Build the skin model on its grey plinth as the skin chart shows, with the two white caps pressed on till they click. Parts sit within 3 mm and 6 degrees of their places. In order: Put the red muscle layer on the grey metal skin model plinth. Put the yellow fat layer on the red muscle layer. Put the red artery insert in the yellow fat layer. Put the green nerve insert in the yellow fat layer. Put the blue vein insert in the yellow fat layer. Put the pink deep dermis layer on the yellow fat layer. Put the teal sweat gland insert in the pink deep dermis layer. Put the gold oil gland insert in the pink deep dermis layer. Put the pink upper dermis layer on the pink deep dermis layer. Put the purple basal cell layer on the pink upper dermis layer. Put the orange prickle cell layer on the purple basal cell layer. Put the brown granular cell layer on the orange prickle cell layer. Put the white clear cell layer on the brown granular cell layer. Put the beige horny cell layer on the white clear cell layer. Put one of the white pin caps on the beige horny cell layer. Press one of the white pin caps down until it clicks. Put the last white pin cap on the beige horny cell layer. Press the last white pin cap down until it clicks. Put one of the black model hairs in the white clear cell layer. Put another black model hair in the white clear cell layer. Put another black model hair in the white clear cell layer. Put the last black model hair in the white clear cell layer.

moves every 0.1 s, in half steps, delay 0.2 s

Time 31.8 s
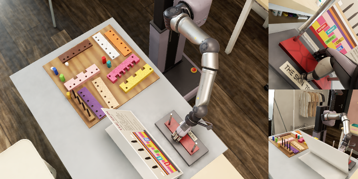C564 R553884374500600500421500439062t513501605i517576605m503576605r490576602e581803455

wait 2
Ri501500500e505506502
Rt500501500e517518507
Re528530510
Re534540514
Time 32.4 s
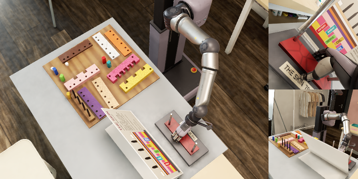C564 R553884374500600500421500439065t513500605i518578605m503578605r490578602e582803455

Re534548514
Re532554515
Re529554516
Re524560512
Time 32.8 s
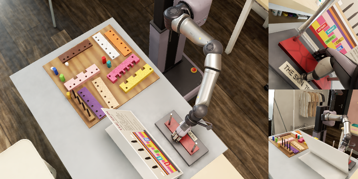C564 R553884374500600500421500439064t513501605i518578605m503578605r490578602e587810457

hold
hold
R502500504
hold
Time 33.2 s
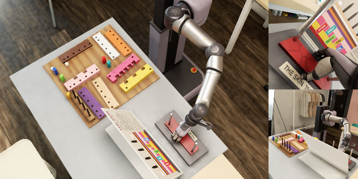C564 R553884374500600500421500439064t513501605i518578605m503578605r490578602e591819459

hold
hold
R502498504m501499500
hold
hold
R501498502
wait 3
Rm499500500
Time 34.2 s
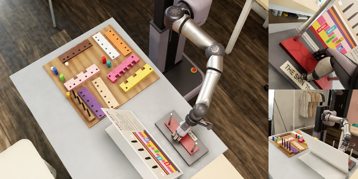C564 R553884374500600499421500439064t513501605i518578605m503577605r490578602e592819459

hold
R501492502
R501464502
R501428502
R501392502
R500372504
R500362504e499436512
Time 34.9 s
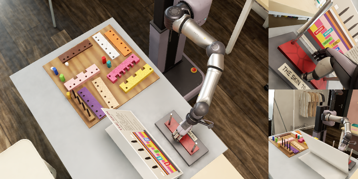C564 R554877374500600499421500439064t513501605i518578605m503577605r490578602e592816460

R496362509e498440513
R487366523
R477378539500496500500
R471410552500486500500
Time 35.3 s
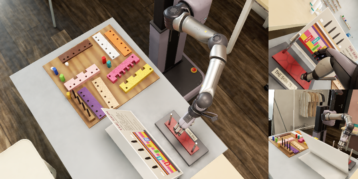C564 R553853375500600499421500439064t513501605i518578605m503577605r490578602e592805462

R467446558500474500500
R465476559500464500500
R463492558500458500500
R459506564500456500500e477424542
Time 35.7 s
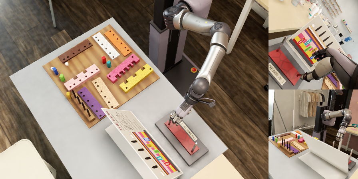C564 R548839383500600499428500431064t513501605i518578605m503577605r490578602e593793469

R453516574501454502500
R449526583501454502500
R444530588501454502500
R444532591501454502500
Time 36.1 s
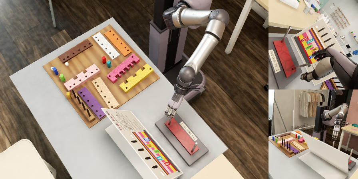C564 R540840394501600499449500414064t513501605i518578605m503577605r490578602e589779476

R444532588501454502500
R451530582501456502500e310424552
R459528576502460499500e342456547
R460528575502460499500e406482531
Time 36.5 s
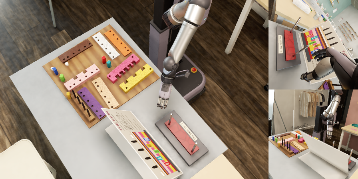C564 R530846410500600499474500403064t513501605i518578605m503577605r490578602e566759484

R456530580501458502500e454494515
R451532582499454503500e480502497
R447534584499454503500e489506479
R445534585499454503500e496514462
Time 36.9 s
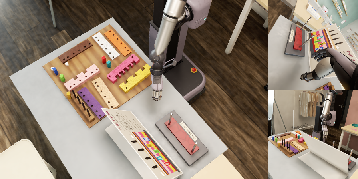C564 R523851424501600500499500400064t513501605i518578605m503577605r490578602e544753491

R444534588501454502500e494522446
R447534589501452502500e488530434
R447532589500452500500e478540423
R446532587500454500500e468550417
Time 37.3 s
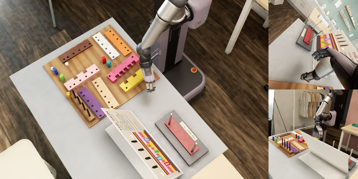C564 R513858439500600500527500404064t513501605i518578605m503577605r490578602e542755486

R444532588500454500500e451552428
R449536583501458502500e434546451
R457540572501462502500
R470548554503472501500e430538478
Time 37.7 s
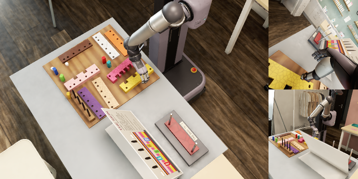C564 R503864454500600499553499415064t513501605i518578605m503577605r490578602e537763473

R484556531e448546469
R495548512e468542469
R501530502e486526478
Re495510491
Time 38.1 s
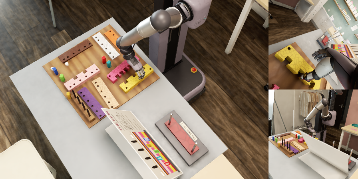C564 R498873463501600500566500425064t513501605i518578605m503577605r490578602e524770468

hold
hold
hold
hold
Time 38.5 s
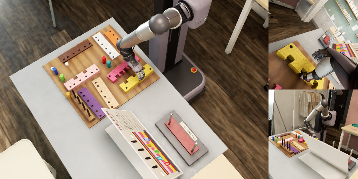C564 R498875463500600501566500425064t513501605i518578605m503577605r490578602e523773465

hold
R502498499498498501500
R501500497
hold
R502500499
hold
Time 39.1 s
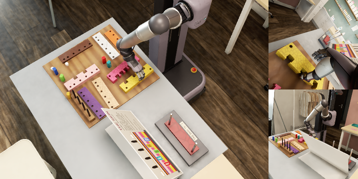C564 R498875463500600500566500425064t513501605i518578605m503577605r490578602e523773466

hold
R503498501e509510486
Re523528466
Re534544448
Re537556442
Re538562444
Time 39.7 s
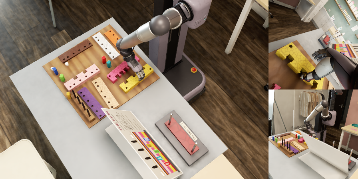C564 R498875463500600500566500425064t513501605i518578605m503577605r490578602e524775463

Re536568447
Re534572453
Re534574457
Re531578461
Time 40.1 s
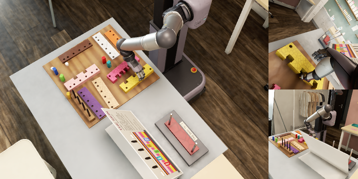C564 R498875463500600500566500425064t513501605i518578605m503577605r490578602e531785453

Re530580466
Re525586471
R503500501e525584478
Re522586482
